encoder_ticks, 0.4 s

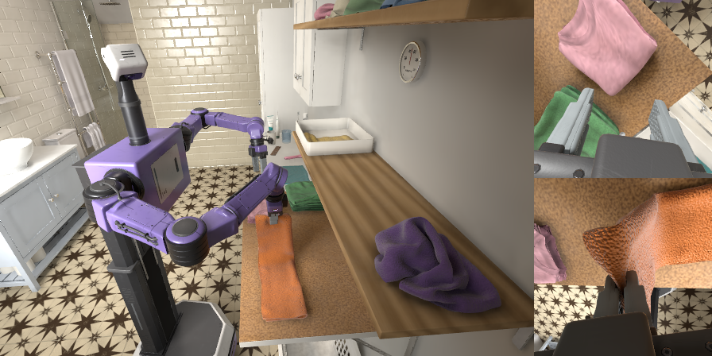R joints 83 27 97 92 -56 -100 82, 501 -14 1043, -5 24 -97, 22 -94 -25, 9. L joints 71 97 108 123 74 93 38, 396 366 1052, 9 -23 -97, -64 73 -23, 62. Torso joints 836. Base. Camera 597 -817 1647, -12 87 -47, 99 12 -3
2996,2357,3152,3093,1408,915,2977,9,2857,3153,3280,3452,2886,3108,2482,62,836,0,0,2048

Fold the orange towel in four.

2945,2501,3206,3112,1454,940,2830,7,2856,3153,3278,3452,2886,3104,2483,62,838,0,0,2048
